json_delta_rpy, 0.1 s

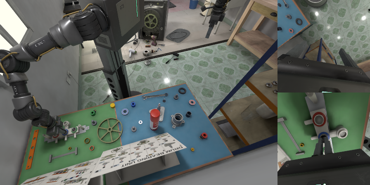R -34 -680 59, 0 0 -100, -71 71 0, 7. L 564 288 384, 0 0 -100, 0 100 0, 110. Base. Camera 589 -645 852, -34 48 -81, 86 50 -6

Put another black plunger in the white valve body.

{"right": {"position": {"x": 0.1, "y": -0.1, "z": -0.3}, "grip": 0.20}}
